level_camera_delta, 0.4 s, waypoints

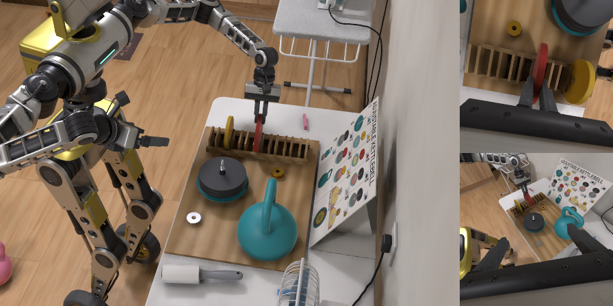R -199 1019 1134, 56 60 57, 78 -13 -62, 110. L 103 1335 1559, -7 94 -33, -98 0 19, 12. Base. Camera 2204, 0 69 72, 100 0 0

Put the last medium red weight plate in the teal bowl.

R499500500 L494427494498500493488 B500500500
